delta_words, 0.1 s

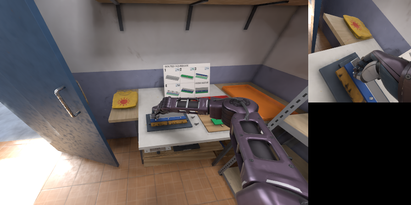R 12 493 463, 0 100 0, -45 0 89, 6, tips 13 29 104, 20 48 105, 5 48 105, -8 35 48, -18 34 43. Base. Camera 555, 0 62 78, 100 0 0

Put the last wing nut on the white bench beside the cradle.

R up 3 tipaway 0 close 6t500510497i499495498m500495498r500501499l500501499 B500500500
